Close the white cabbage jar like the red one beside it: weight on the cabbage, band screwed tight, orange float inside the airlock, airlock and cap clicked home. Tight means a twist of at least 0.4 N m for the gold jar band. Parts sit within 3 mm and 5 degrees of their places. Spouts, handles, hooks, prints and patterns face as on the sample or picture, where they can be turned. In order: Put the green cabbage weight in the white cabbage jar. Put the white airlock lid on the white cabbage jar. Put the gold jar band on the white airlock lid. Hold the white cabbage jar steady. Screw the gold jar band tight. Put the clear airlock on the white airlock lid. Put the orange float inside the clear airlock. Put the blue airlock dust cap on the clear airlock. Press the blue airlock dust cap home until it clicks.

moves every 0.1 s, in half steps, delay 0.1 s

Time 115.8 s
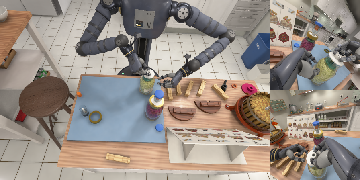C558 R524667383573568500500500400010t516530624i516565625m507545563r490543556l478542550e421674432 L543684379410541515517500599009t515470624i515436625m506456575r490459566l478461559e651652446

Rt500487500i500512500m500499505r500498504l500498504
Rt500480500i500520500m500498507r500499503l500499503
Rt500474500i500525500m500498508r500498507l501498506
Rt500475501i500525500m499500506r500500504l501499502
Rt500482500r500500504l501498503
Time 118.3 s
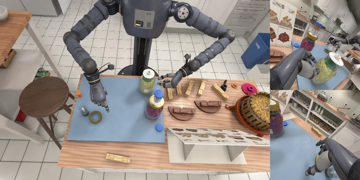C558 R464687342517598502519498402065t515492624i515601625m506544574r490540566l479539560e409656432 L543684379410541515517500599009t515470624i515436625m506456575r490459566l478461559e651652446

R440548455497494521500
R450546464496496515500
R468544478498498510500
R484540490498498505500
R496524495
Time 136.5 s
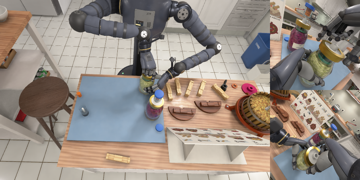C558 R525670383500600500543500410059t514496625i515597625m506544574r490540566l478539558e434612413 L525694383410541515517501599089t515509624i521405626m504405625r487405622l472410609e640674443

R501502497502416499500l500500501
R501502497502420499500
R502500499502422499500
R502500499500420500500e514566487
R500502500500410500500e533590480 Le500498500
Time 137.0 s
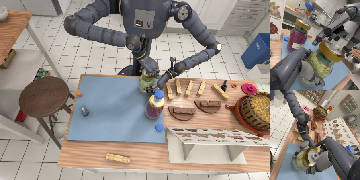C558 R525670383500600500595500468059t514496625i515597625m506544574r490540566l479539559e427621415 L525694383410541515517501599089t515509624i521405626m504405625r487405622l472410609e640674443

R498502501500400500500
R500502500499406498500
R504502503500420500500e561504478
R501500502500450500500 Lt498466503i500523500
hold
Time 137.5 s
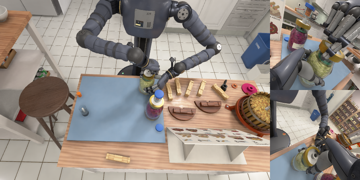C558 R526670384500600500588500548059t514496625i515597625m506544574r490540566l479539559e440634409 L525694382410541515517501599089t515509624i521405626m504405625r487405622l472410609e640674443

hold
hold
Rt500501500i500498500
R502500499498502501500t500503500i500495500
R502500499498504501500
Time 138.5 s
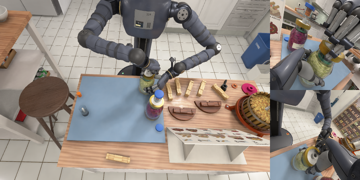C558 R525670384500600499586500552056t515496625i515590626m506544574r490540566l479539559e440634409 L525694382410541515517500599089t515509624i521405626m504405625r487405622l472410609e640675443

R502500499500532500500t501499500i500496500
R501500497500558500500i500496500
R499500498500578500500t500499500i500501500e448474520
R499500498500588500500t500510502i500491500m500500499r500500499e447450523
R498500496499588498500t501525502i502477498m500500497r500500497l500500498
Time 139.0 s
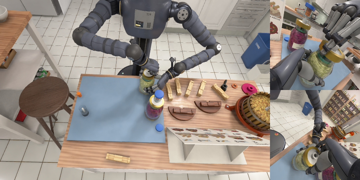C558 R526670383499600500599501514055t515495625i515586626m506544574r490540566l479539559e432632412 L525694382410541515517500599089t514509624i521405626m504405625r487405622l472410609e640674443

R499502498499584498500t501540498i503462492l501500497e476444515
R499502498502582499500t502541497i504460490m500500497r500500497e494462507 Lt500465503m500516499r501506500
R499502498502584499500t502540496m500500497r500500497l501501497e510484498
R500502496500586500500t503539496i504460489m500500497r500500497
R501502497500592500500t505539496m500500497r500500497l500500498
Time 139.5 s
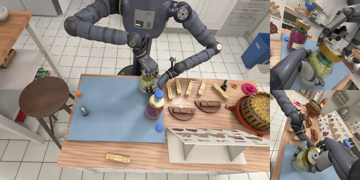C558 R525670383500600500579500439048t513501626i517584626m506544570r490540562l479539556e427620415 L525694382410541516517500599089t515509624i521406626m504406625r488405622l472410609e640674443

R502502499500602500500m500500497r500500497l500500498
R500502500500608500500
R500502500501610502500t507540497i503461490m500500497r500501497l500501498e597484472
R501502502503610501500
R502502504503610501500e604472487
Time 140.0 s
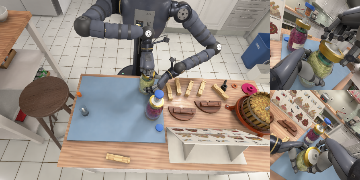C558 R524671382501600499497499400048t513501625i517584626m506544566r490540558l479540553e444616409 L525694382410541515517500599089t515509624i521406626m504406625r488406622l472410609e639674443

R502502504503610501500m500501498r500501499l500501499e604462496
R502502504501610502500
R504502503503600501500t508540497r499501499l500501499e575514496
R503502501503586501500e558504502
R501502502503560501500t509540496r499501499e542490505
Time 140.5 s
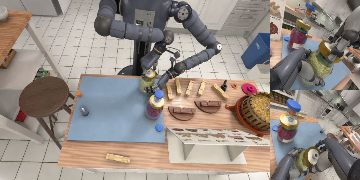C558 R524671383500600499415500448048t513501625i518584626m506545563r490542556l478542551e467613407 L525694382410541515517500599089t515509624i521406626m504406625r488406622l472410609e640673443

R504500503502528499500
hold
hold
R503502501504534498500e522490505
R504502500504564498500e535486508
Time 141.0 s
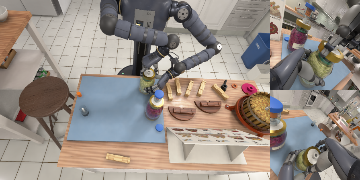C558 R524671383500600498404499472048t516501625i518584626m506545563r489542556l478542551e472611408 L525694382410541516517500599088t515509624i521406626m504406625r488406622l472410609e640673443

R506502499502548499500
Rt507539496i501461490r500501500
hold
hold
R504500500504522498500e511490506
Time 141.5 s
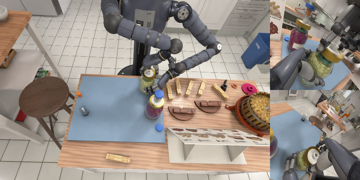C558 R524671383499600499400499503048t518501625i514584625m506545563r490543556l478542551e477610408 L525694382410541516517500599088t515509624i521405626m504406625r488406622l472410609e640673443

R505502502504544498500e542444524
R504502500501544497500t502539497e552424535
R504500500499526498500e534454526
R504500498501510497500
R504500498
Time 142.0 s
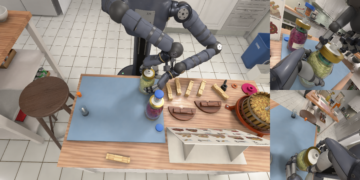C558 R524671384499600499404499528048t515501625i514584625m506545563r490543556l478542551e484598414 L525694383410541516518500598088t514509624i521406626m504406625r488405622l472410609e640673442

hold
R504500500502500499500t505528499i503471495
R504500500502494499500t502508501i501491500 Lt501465503r500507501
R504500500502488499500t500499500i500501500e494504496
R504500500502484499500t500497500i500502500
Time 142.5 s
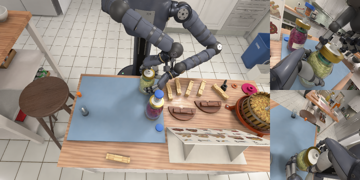C558 R524671383499600499403499526049t514501625i514585625m506545563r490543556l478542551e485598414 L525694382410541516518500598088t515509624i521406626m504406625r488405622l472410609e640673442

R504500500502476499500t499497500i500502500e486508493
R502500499502458499500t499495500i500503500m500500501e473516488
R502498499502438499500i501510500m500499505r500500503l500500503e457524483 Lt501465503r500506500
R500498500502416499500t501498500i502510500m500498507r500498506l501498505e441538477
R501500497500406500500t501502499i501506500m500498508r500499504l501497505e432546477
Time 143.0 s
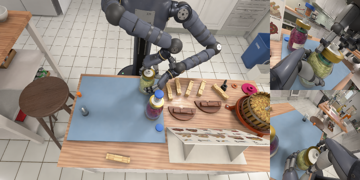C558 R524671383500600500400500493058t514495625i514592625m506545564r490543556l478542551e479602411 L525694382410541515517501599088t515509624i521406626m504406625r488406622l472410609e640674443

R501500497498414501500m500500506r500498505l501498504
R501500497498434501500i500498500m500501504r500499504l500500503
R502500499500464500500r500498503l500500503
Rt500499500r500500502
R501500497500498500500m500500501r500500502
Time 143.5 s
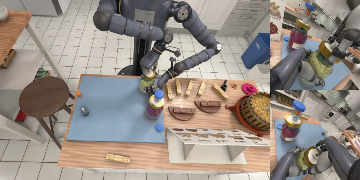C558 R524671383500600500426500432058t515497624i515597625m506544573r490540564l478540558e465606408 L525694383410541515517501599088t515509624i521406626m504406625r487406622l472410609e640674443

R499500498
hold
Rt500505500i500494500
R500500500499502498500
R500500500499504498500t500505500i500494500
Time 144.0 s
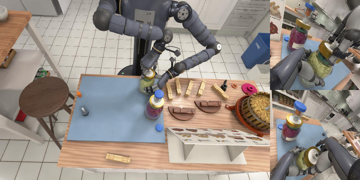C558 R524670383500600500427500432057t515497624i515596625m506544574r490540566l478539559e465606409 L525694383410541515517501599088t515509624i521406626m504406625r487406622l472410609e640674443

R499500498500506500500t500505500i500494500
Rt500501500i500494500
R499500498500504500500i500494500
R500500500500508500500t501511501i500491501r500500499
R500500500500520500500t502528499i502476498m500500497r500500497l501500498
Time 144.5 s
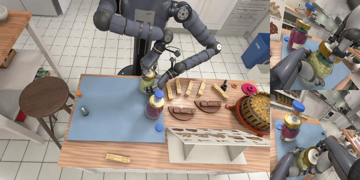C558 R524670383500600499424500435051t514500624i515588625m506544574r490540566l478539559e466606408 L525694382410541515517501599088t515509624i521406626m504406625r487406622l472410609e640674443

R500500500500534500500t504542494i503462493
R500502500502550499500t505544493i503460491m500500497r500500497l501501497
R498502501502556499500t509544493i502459491m500500497r500500497
R497500504500552500500t512543493i501459490m500500497l501500498
R495502504500542500500t517543493m500500497r500500497l500500498e520508500
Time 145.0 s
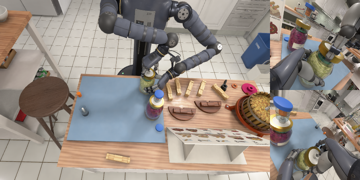C558 R525670383500600500407500463046t505504624i519586626m506544571r490540562l479540556e472609408 L525694382410541516518500598088t514509624i521406626m504406626r487406622l472410609e640673442

R497502504502526499500t521542493m500500497l500500498
Rt524543493m500500497r500501497l500500498
Rt526543493m500500497r500501497l500501498
Rt527543492m500500497l500501498
R499500503500504500500t519531497i498468494l500500499 Lt503475504i499515501m500511500r500505500
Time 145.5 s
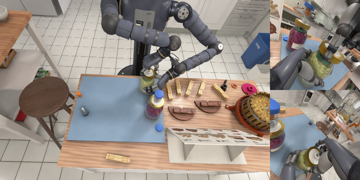C558 R524670383500600500402499480045t502505623i520586626m506544566r490541558l479540553e474610408 L525694382410541518520500598088t513509623i522406626m504406626r488406622l472410609e640671441

R498500501500492500500t505509501i498491500m500500501r500500501l500499501 Lt501493502i500504501m500503500r500501500
R498500501501480497500t498499500i500501500m500500502 Lt500501499i500499500m500499500r500499500l500499500
R499500503501474497500t498498500i500502500 Lt500502499i500498500m500498500r500498500l500498499
R501500502500474500500t497498500i500503500 Lt499502498i500497500m500497500r500496500l500496499
R500500500500484500500t498498500i500505500m500500501r500500501 Lt499505497i500495500m500495500r500494500l500495498
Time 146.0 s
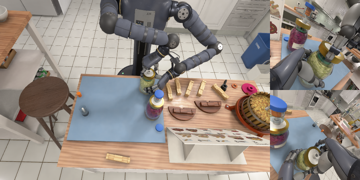C558 R524671383500600500406500465049t504501623i521588626m506544566r490541558l478540553e472609408 L525694382410541517518500598093t514512623i522404626m505404626r488405622l472409609e640672442

R500498500t506492501i498512500m500500504r500500503l501499502 L504498500t500511494i500482493m500482494r500482495l499483491
R500486500t510494501i496510500m500500506r500500504l501498503 L520486495t503516492i499481491m500481493r500479492l500478487
R500472500t510496501m500500506r500500504 L539472493t501511494i499484491m499484493
R500460500t507500500i497499499m500500504r500501503l500500502 L554462493t501504498m499492496
R501454502t504500500i498499500r500500502l500500502 L562456491t500498501l499495496
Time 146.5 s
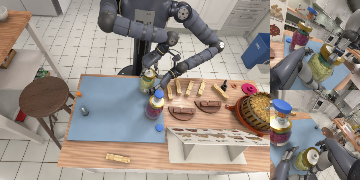C558 R524668383500600500409500459063t510494624i517600626m506544571r490541562l479538556e471607408 L529691381410541515517500599096t515527615i521384618m504384620r487383615l473389598e643668443

R500458500m500500501r500500502e500472509 L565456488l499497497
R500468500t501499500m500500501l501500502 L558460488
R498482501r500499502 L547468491
Rt501500500l500501501 L533476496
Rl500501501 L518486496
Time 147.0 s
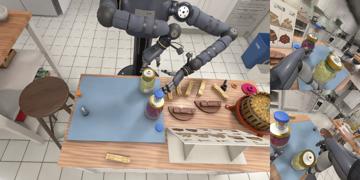C558 R525658383500600500409500459062t514494624i515600626m506544574r490541565l479538559e470602410 L545680379410541515517500599096t515525616i521381616m504381618r487381614l472386595e652647447

hold
R500500500
hold
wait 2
L499500503
R498498501 L497500504
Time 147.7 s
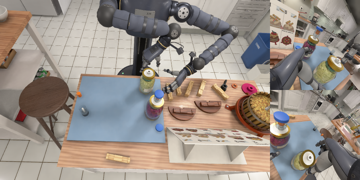C558 R525658383500600500409500459062t515494624i515599626m506544574r490540566l479539560e470602410 L548679378410541515517500599096t515525616i521381616m504381618r487381614l472387595e653646448

hold
hold
hold
R476500491496498497500t500508500i500493500
R448500482493496494500t500512500i500489500
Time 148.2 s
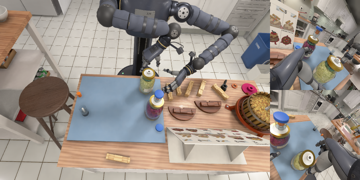C558 R524658383500600499409500459062t515495624i515599626m506544574r490540566l479539560e470602410 L547679379410541515517500599096t515525616i521381616m504381618r487381614l472387595e653646448

R421500473489494492500t500511500i500490500e414482509
R407500466484494490500t500510499i500491499e396480518
R399500463481492487500t500503500i500498500e383494524
R397500464480490485500t500509500i500492500m500500498r500501498l500500498e376506531
R397502464477490484500t500501500i500499500m500500501r499500500l501500500e374512541
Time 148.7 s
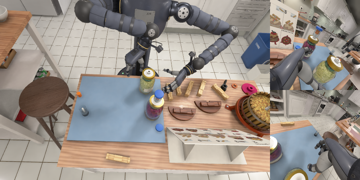C558 R501658374511598486412503453041t515509624i515586626m506544574r490540566l479539560e446599413 L547679379410541515517500599096t515525616i521381616m504381618r487381614l472387595e653646448

R396506462476488482500t500507500i500492500m500500499r500500499l500500499e376520551
R396512462476488482500t500498500i500501500m500500501r500500501l500500501e378532561
R397516464475488483500e386542568
R397522464474488481500t500497500e394552576
R399528463474488481500e404554582
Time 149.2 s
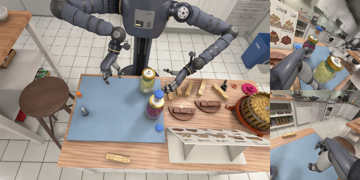C558 R474661363529590467419505442037t515511624i515582626m506544574r490540566l479539559e412606428 L547679379410541515517500599096t515525616i521381616m504381618r487381614l472387595e653646448

R400534465474490481500e416558585
R402538464475490483500e431556583
R404540463476490482500
R404544463476490482500
R404548463477490484500
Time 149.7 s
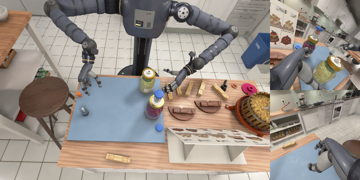C558 R448670352548574452426504432037t515511624i515583626m506544574r490540566l479539560e392621450 L547679379410541515517500599096t515525616i521381616m504381618r487381614l472387596e653646448

R408552463480490485500
R423556463482492486500
R442560465484496490500
R470556474490498493500
R492546484496498495500e508532488
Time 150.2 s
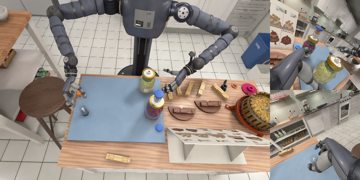C558 R428685343559559445432500427037t515511624i515583626m506544574r490540566l479539560e387633459 L547679379410541515517500599096t515525616i521381616m504381618r487381614l472387596e653646448

R501526493e505516491
Re502502495
hold
hold
hold
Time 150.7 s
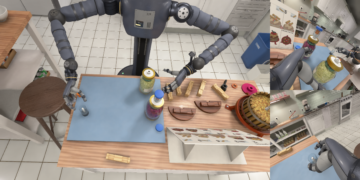C558 R428689341561558445433500426037t515511624i515583626m506544574r490540566l479539560e388637457 L547679379410541515517500599096t515525616i521381616m504381618r487381614l472387596e653646448

hold
hold
R501498497
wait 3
R506520493t500505500i500497500
R512542488i500496500
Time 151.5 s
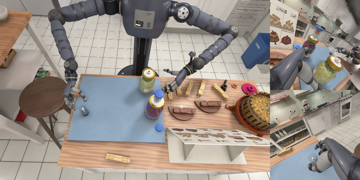C558 R428689341561558445433501426037t515511624i515583626m506544574r490540566l479539560e388637456 L547679379410541515517500599096t515525616i521381616m504381618r487381614l472387595e653646448

R512546488t500505500i500496500
R509536491t500504500i500495500
R505520497t500504500i500495500
Ri500494500
Rt500504500i500494500
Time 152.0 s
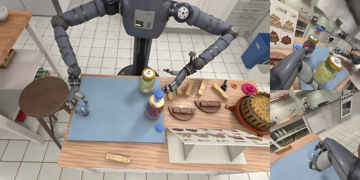C558 R431699339561558445433501426028t515517624i515577626m506544574r490540566l479539560e391644453 L547679379410541515517500599096t515525616i521381616m504381618r487381614l472387596e653646448

Rt500504500i500494500
Rt500504500i500494500
Rt500501500
Rt500506499i500493498m500500499r500500499l500500499
Rt500513497i501487496m500500497r500500497l500500497
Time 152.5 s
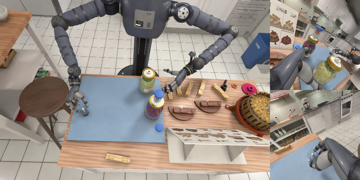C558 R431698339561558445433500426021t515520625i515570626m506544574r490540566l479539560e391644453 L547679379410541515517500599096t515525616i521381616m504381618r487381614l472387596e653646448

Rt501519496i502483495l501500497
Rm500500497r500500497
R500496500i503483496m500500497r500500497l501501498
R500480500m500500497l501500498
R500460500m500500497r500500497l500500498
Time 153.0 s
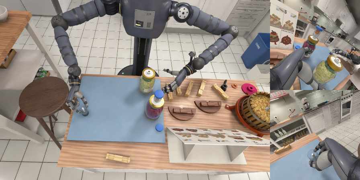C558 R431698339561558445433501426019t515522625i515569625m506544570r490540562l479539556e391644453 L547679379410541515517500599096t515525616i521381616m504381618r487381614l472387596e653646448

R505438502m500500497r500500497l500500498
R511420504e493446503
R522410510500496500500t502518495i501483495m500500497r500501497l500501498e491440509
R537410518500490500500e491446513
R557424527500486500500e495456513
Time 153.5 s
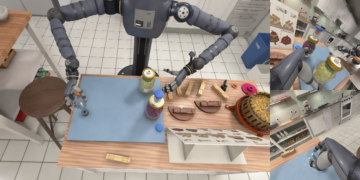C558 R433680340561557445433500425019t515522624i516569626m506544566r491540558l479540553e389633455 L547679379410541515517500599096t515525616i521381616m504381618r487381614l472387596e653646448

R570434531500482500500t502518496m500501498r499501499l500501499e499460507
R579452536500480500500e501474502
R585462540500480500500e502482499
R587470541500480500500t501518496r500501499l500501499e504484494
R589472540500478500500e506486489
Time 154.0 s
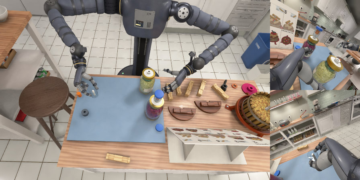C558 R453664349569557456446500416020t516522624i515568625m506545563r490542557l478541552e388624456 L547679379410541515517500599096t515525616i521381616m504381618r487381614l472387596e653646448

R589472540500476500500e508482485
R589472540499476498500e511480482
R589472540499476498500
R590472542500476500500
R590472542500476500500
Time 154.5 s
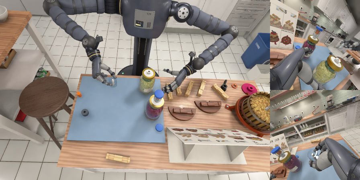C558 R477657361577557471465500406020t516522624i515568625m506545563r490542556l478542551e391619452 L547679379410541515517500599096t515525616i521381616m504381618r487381614l472387596e653646448

R589472540502476499500e522472468
R589474540502478499500e527472463
R590474542500480500500e532478459
R589474540500480500500e533478458
R589476540500480500500e539478455
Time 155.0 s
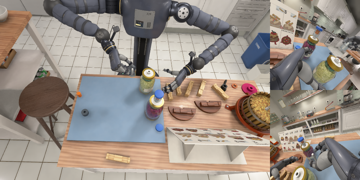C558 R502649373581557488485501401020t516522624i515568625m506545563r490542556l478542551e397613442 L547679379410541515517500599096t515525616i521381616m504381618r487381614l472387596e653646448

R582484539499484498500e540486457
R571496533499488498500
R549514524500492500500
R526524514
R509518505
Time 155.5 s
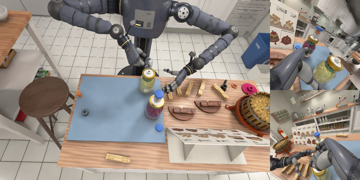C558 R522647383582557499499500400020t516522624i515568625m506545563r490542556l478542551e407611431 L547679379410541515517500599096t515525616i521381616m504381618r487381614l472387596e653646448

R503506501
Rt500518496r500501500
hold
hold
hold
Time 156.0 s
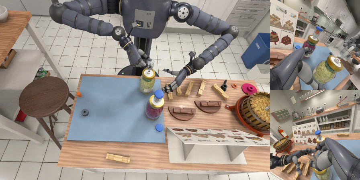C558 R524649383582557499499500400020t515522624i515568625m506545563r490543556l478542551e408613430 L547679379410541515517500599096t515525616i521381616m504381618r487381614l472387596e653646448

hold
hold
R498500501
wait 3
R500506500
R503510501
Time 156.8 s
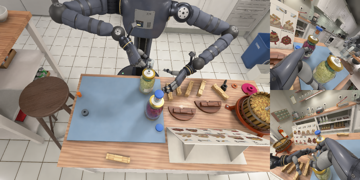C558 R523650383582557499499500400020t514522624i515568625m506545563r490543556l478542551e407613430 L547679379410541515517500599096t515525616i521381616m504381618r487381614l472387596e653646448

R503514501
R500514500
R498516501
R498518501
R500518500
